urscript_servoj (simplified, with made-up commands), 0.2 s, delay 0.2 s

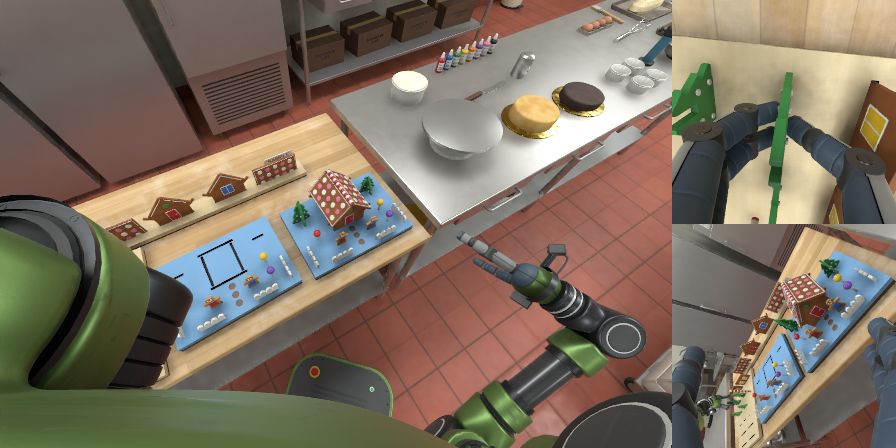R joints 38 -11 128 112 -101 92, 416 -190 1197, 57 74 -36, 22 -56 -80, 126, tips 0 -75 146, 12 74 147, -12 74 147. L joints 94 38 47 30 -65 121, 75 859 912, -5 -5 -100, 73 68 -7, 1, tips 0 9 145, 12 -10 146, -12 -9 146. Torso joints 733. Base. Camera 96 20 1723, 50 13 -86, 26 -97 0
right: servoj([0.6672, -0.1998, 2.2408, 1.9532, -1.7697, 1.6060])
right: rq_move(0)
right: set_thumb([0.000, -0.075, 0.146])
right: set_index([0.012, 0.074, 0.147])
right: set_middle([-0.012, 0.074, 0.147])
left: servoj([1.6463, 0.6712, 0.8246, 0.5283, -1.1292, 2.1062])
left: rq_move(253)
left: set_thumb([0.000, 0.009, 0.145])
left: set_index([0.012, -0.010, 0.146])
left: set_middle([-0.012, -0.009, 0.146])
set_torso([0.733])
set_base([0.000, 0.000, 0.0000])

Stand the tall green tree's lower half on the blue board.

left: servoj([1.6467, 0.6565, 0.9133, 0.5125, -1.1934, 2.1459])
left: rq_move(255)
left: set_thumb([0.000, -0.006, 0.138])
left: set_index([0.012, 0.001, 0.141])
left: set_middle([-0.012, 0.003, 0.141])
set_base([0.000, 0.000, 0.0002])
